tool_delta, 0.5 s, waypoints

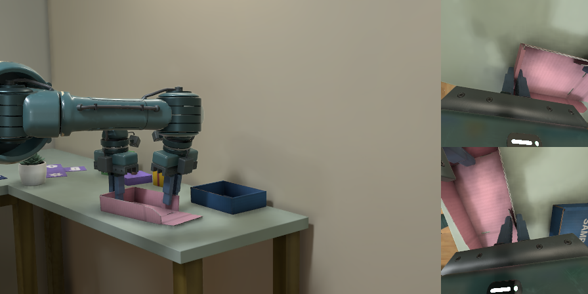R -126 429 1711, -15 98 11, 64 1 77, 11. L -259 440 1751, 0 100 0, 76 0 -64, 5. Base. Camera 458, 0 18 98, 100 1 0

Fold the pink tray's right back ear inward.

R499488474500501500515 L500499506500500500495
